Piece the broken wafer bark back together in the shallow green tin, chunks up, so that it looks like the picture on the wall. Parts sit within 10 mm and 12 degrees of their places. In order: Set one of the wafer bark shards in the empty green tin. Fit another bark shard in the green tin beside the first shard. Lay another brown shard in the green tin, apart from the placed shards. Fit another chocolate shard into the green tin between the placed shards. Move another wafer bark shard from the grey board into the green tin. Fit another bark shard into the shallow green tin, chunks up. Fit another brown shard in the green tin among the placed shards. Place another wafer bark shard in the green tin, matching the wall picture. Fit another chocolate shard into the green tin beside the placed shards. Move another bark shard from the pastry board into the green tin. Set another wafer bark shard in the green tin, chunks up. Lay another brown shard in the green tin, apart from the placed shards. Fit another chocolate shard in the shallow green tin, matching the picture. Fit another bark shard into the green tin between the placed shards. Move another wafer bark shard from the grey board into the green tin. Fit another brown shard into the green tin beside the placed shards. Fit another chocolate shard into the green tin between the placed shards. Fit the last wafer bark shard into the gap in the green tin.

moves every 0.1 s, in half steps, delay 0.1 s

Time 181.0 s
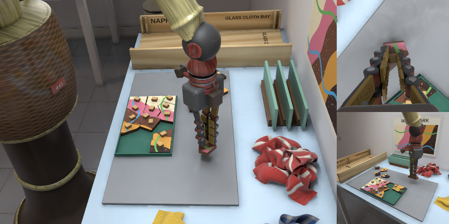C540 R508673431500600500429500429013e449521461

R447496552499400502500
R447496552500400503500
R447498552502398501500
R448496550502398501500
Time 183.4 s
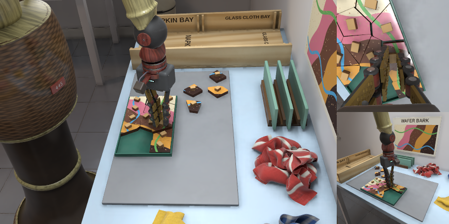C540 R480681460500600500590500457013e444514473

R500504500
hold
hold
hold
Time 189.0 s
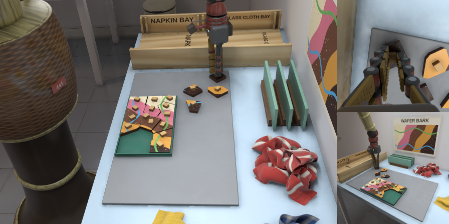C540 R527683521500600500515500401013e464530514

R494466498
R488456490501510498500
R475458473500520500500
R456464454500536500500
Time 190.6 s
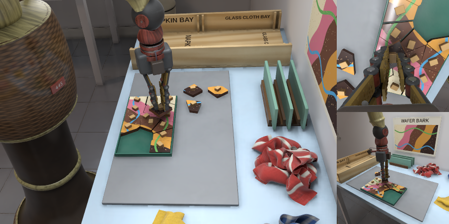C540 R477674467500600501402500482013e442507480

R414496407499576502500
R422498416499568502500
R433498428499558502500
R449504445499544502500
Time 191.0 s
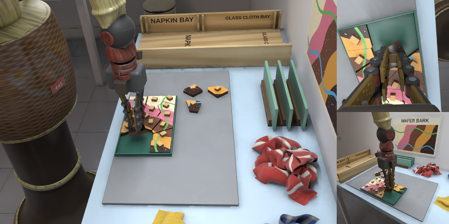C540 R461674449500600501405500532013e433505466

R466512463497530500500
R482522481497516500500
R491526492
R497516497500502500500
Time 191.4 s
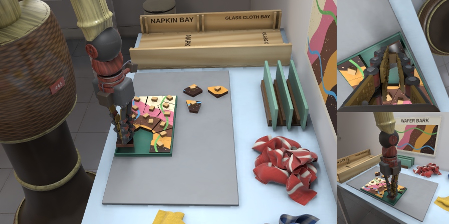C540 R455677442500600500413500550013e430507459

R498504499
hold
hold
hold
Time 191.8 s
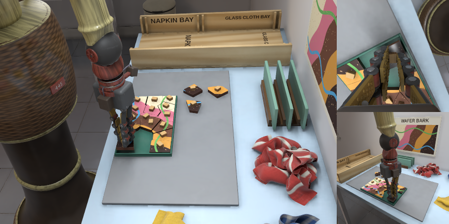C540 R455679442500600500414500551013e430509458

hold
hold
R499498502
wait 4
R499500502500498500500
R499504502
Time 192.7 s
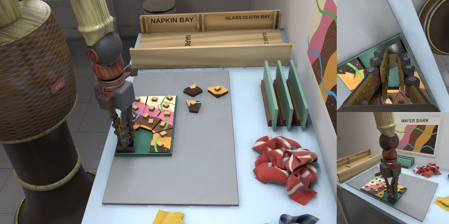C540 R455679442500600500414500551013e430509458

R497508500
R496508499
R494506498
R494504498
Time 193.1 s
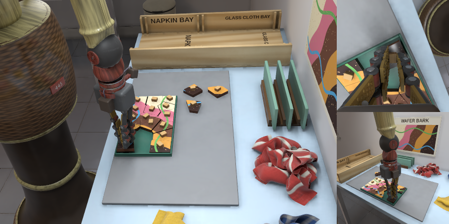C540 R455681442500600500413500550013e431511457

R496504499
R497504500
hold
hold
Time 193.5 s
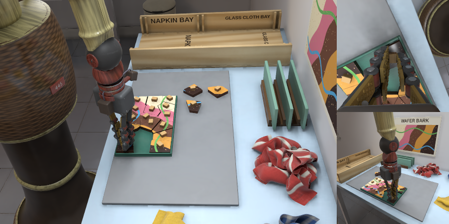C540 R454682442500600500413500550013e432512457

hold
R497498500500500500509
hold
hold
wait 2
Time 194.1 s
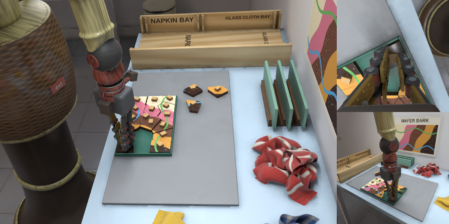C540 R454683442500600500413500550017e432512457

hold
hold
hold
R497488500
R497474500
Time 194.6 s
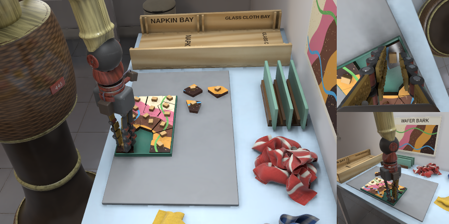C540 R454682442500600500413500550022e432512457

R505464507500494500500
R514464517500482500500
R529474536500462500500
R546486556500442500500
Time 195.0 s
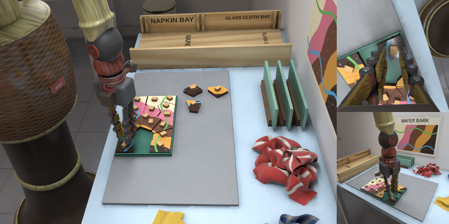C540 R457676445500600500408500538022e431507462

R562494575500424500500
R571498589500410500500
R578498597500402500500
R578498599500398500500
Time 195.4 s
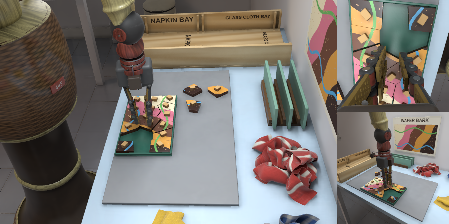C540 R469676460500600499401500488022e437507471

R579496598501398498500
R579496598503398500500
R579496598503398500500
R579498598501398498500
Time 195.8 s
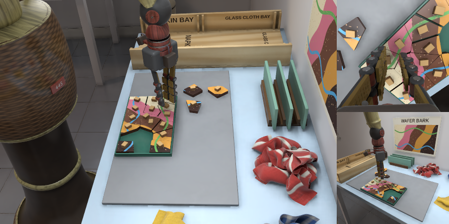C540 R488676483499600499440499420022e447510490

R576498592501404498500
R567496582503414500500
R553498564503432500500
R536502544501452498500
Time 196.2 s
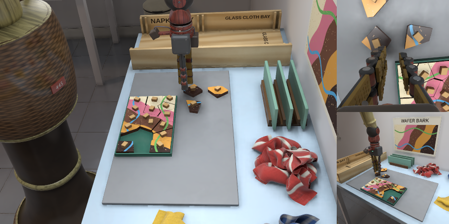C540 R502676500499600499497499400022e452514501

R520504526501470498500
R511504512501484498500
R502504504
hold
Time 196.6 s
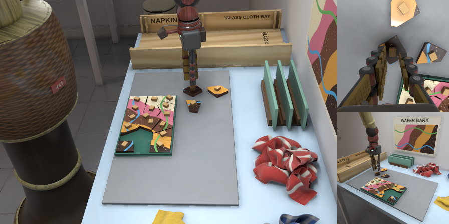C540 R505677503500600499511500401022e454516503

R497496500501500498500
hold
hold
hold
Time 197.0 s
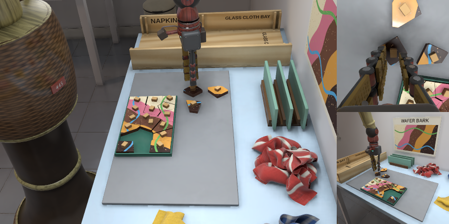C540 R505677504500600500512500401022e454516503

hold
hold
R497496497
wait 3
R497504500
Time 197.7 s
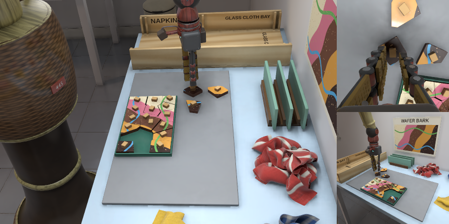C540 R505677503500600500511500401022e454516503

R497514500
R496522499
R498522499
R498516499
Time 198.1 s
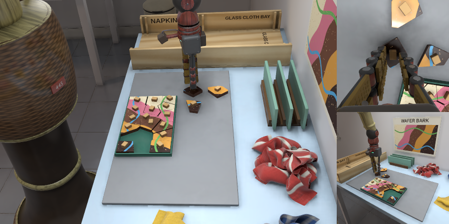C540 R505681503500600500511500401022e455518503

R498510499
hold
hold
hold
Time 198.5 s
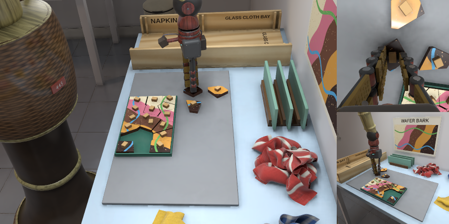C540 R505683503500600500511500401022e456521503

R497496500500500500489
hold
hold
hold
hold
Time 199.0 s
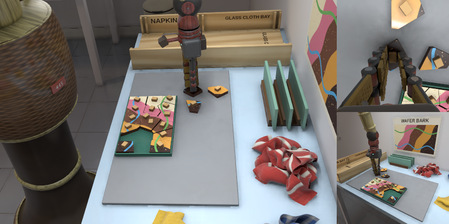C540 R505683503500600500511500401014e456521503

hold
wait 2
R498482499
R497468497
R491456486500504500500
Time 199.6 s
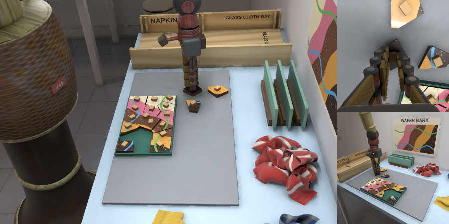C540 R505682503500600500511500401013e456520503

R478458473500508500500
R467464453500516500500
R456474435500522500500
R445484417500528500500
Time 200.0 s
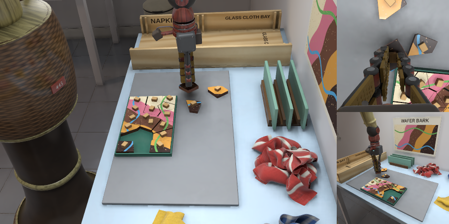C540 R501675497500600500504500400013e452513500

R438494407500530500500
R434498403500532500500
R434498403500532500500
R434496403499532502500
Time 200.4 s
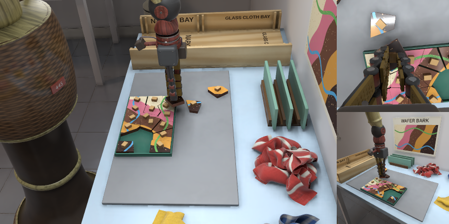C540 R487674475501600501479501402013e445508484

R434498403499532502500
R435496401499532502500
R435498404499532502500
R441496412497530500500
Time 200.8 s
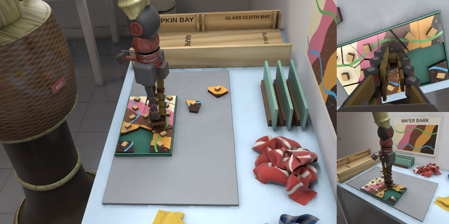C540 R476674458500600501461501408013e440507474

R448498426497526500500
R463504444499518502500
R475514462499512502500
R486522480
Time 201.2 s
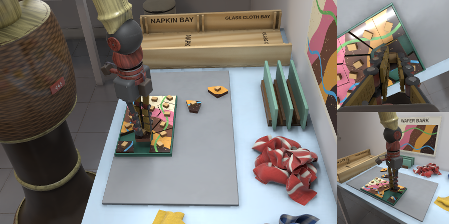C540 R467675444500600501446501416013e434507463

R492524491
R497516497
R498504499498502499500
hold
